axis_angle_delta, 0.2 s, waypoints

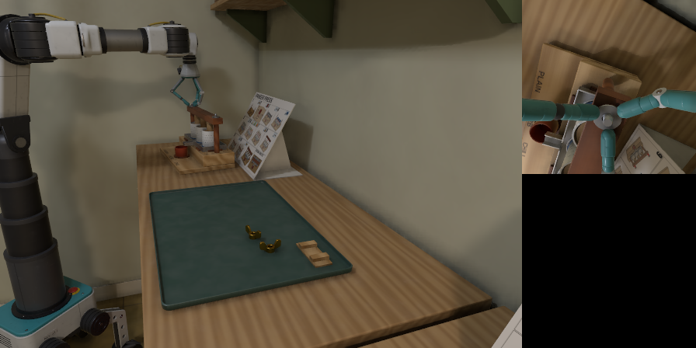R 674 -235 182, 0 -1 -100, 67 -74 1, 22, tips 0 -17 166, 16 7 167, -16 8 168. Base. Camera -637 -1220 426, 85 41 -32, 44 -90 1

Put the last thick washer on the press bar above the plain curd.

position: 0.0 0.0 -0.3; gripper: 2.1; index: 0.0 0.0 0.0; middle: 0.0 0.0 0.0
base: 0.0 0.0 0.0
